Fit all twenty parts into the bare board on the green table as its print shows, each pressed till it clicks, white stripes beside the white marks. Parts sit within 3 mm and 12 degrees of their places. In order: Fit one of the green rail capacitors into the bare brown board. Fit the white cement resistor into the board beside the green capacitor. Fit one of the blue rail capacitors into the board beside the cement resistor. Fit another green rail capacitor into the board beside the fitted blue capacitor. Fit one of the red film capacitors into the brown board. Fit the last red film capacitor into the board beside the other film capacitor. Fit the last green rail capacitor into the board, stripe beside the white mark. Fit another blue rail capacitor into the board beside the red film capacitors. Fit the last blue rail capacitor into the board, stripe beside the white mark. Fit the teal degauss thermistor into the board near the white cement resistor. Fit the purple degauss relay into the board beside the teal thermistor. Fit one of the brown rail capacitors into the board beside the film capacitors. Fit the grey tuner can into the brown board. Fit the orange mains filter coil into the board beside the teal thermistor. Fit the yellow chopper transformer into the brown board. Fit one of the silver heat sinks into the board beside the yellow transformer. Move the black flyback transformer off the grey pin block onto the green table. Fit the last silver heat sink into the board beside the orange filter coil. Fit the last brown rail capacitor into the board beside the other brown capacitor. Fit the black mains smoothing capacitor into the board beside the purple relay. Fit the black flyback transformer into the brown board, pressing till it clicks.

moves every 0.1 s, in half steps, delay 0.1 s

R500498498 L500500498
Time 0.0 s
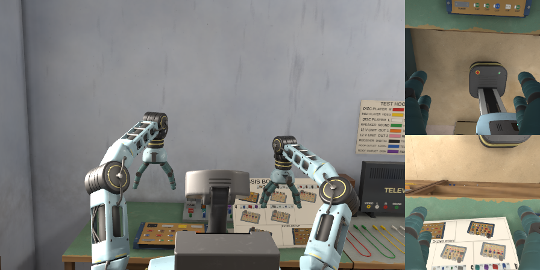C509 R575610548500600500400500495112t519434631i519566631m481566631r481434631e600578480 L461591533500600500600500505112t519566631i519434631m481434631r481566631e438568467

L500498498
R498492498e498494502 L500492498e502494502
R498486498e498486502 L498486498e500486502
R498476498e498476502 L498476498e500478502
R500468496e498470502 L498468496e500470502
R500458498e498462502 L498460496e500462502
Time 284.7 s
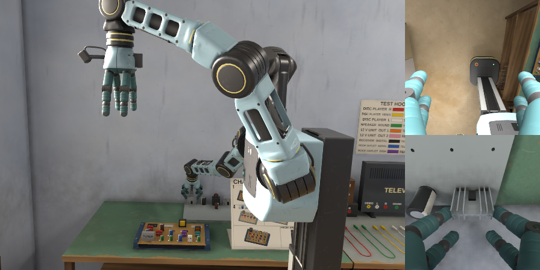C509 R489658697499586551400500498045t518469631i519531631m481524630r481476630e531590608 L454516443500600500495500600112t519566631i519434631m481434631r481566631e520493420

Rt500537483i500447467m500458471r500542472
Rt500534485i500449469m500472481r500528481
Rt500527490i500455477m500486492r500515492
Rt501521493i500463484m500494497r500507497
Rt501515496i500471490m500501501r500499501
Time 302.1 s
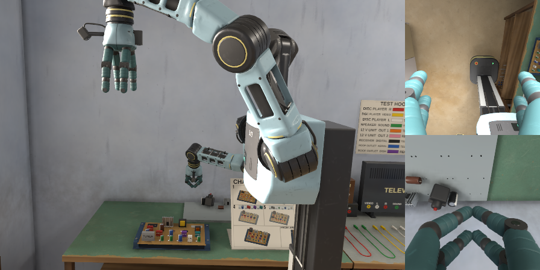C509 R491632670499586551400500498000t518494631i519506631m481505632r481493631e557587601 L454504443500600500495500600112t519566631i519434631m481434631r481566631e520481421

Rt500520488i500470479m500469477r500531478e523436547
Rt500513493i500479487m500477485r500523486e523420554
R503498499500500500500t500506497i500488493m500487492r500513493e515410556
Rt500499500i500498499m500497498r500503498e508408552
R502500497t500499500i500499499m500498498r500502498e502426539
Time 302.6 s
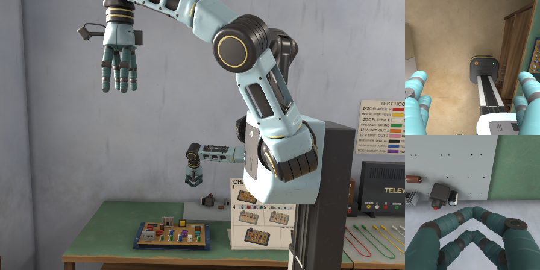C509 R491632670499585552400500498000t518495630i519506630m481505631r481494631e561575609 L454504444500600500495500600112t519566631i519434631m481434631r481566631e520481420

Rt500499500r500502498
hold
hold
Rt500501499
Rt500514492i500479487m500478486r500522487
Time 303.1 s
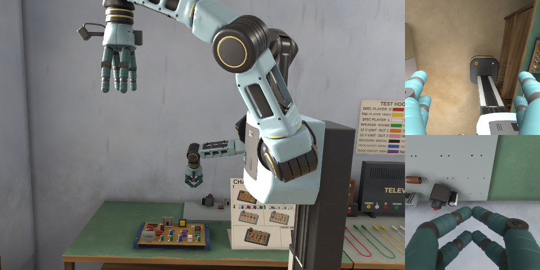C509 R491632670499586552400500498000t519492630i519506630m481506630r481493630e561566614 L454504443500600500495500600112t519566631i519434631m481434631r481566631e520481421

Rt500519488i500472480m500471479r500529480
R508498502500502500500t500514491i500478484m500477483r500523484
R517500510500506500500t500495499i500499496m500499496r500502496
R530504523500512500500t500474503i500525502m500526502r500476502
R545508534502516501500t500468503i500534503m500535502r500466502
R561516547502524501500t500475502m500530502r500471502
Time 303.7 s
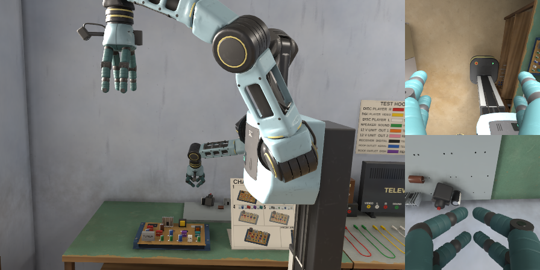C509 R494633672501586551400500502018t519480630i519514629m481515630r481485630e561566614 L454504443500600500495500600112t519566631i519434631m481434631r481566631e520481421

R573526557500530500500t500489500i500516501
R580534561500536500500t500498500m500505500r500495500
R578542560500538500500i500501500
R567542551502538501500t500501500m500499500r500501500
R551538539502534501500t500501500i500499500
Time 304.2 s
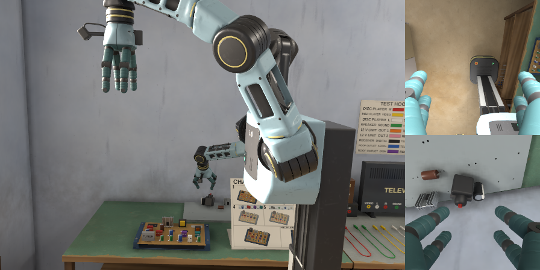C509 R508639684512586550403500523057t519463631i519536631m481537631r481463631e561568613 L454504443500600500495500600112t519566631i519434631m481434631r481566631e520481421

R535528526500528500500t500501500m500498500r500502500
R521520515500522500500t500501500
R512510507501516498500t500501500
R506504501t500501500i500499500
Rt500501500m500499500r500501500
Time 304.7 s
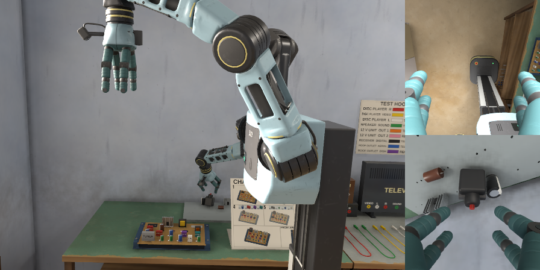C509 R514644689521586547408500540055t519464631i519536631m481536631r481464631e555571613 L454504443500600500495500600112t519566631i519434631m481434631r481566631e520481420

Rt500501500i500499500
R503498499
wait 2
R504504505
R507510511
R511520516499500502500
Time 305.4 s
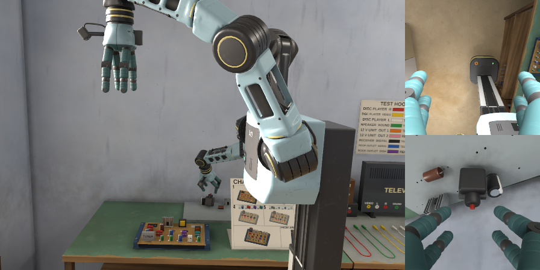C509 R514645690521586547409500541053t519465631i519535631m481535631r481465631e554571613 L454504443500600500495500600112t519566631i519434631m481434631r481566631e520481421

R511530516
R510536511
R504536505
R503530499
R501522498
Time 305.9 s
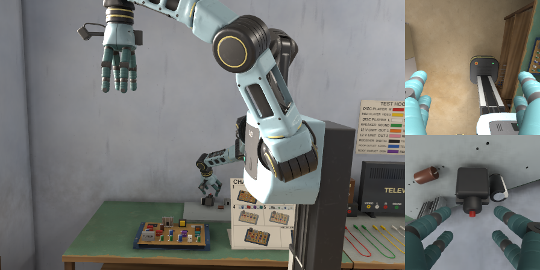C509 R516651693521586546409500541053t519465631i519535631m481535631r481465631e549573612 L454504444500600500495500600112t519566631i519434631m481434631r481566631e520481421

hold
R501506498
hold
Rt500505500i500495500m500495500r500505500
hold
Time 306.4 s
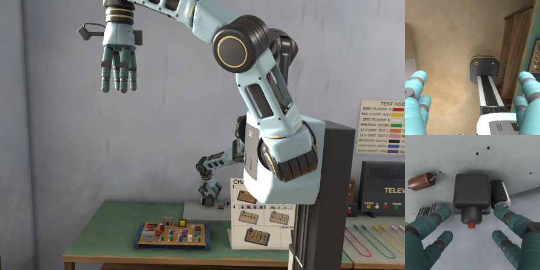C509 R515654693521586547409500541053t519465631i519535631m481535631r481465631e546575611 L454504443500600500495500600112t519566631i519434631m481434631r481566631e520481420

Rt500505500i500495500m500495500r500505500
R504498498t500501500i500498500m500499500r500501500
Rt500503499i500494499m500495499r500505499
Rt500505499i500492498m500493499r500507499
Ri500492498m500493499r500507499
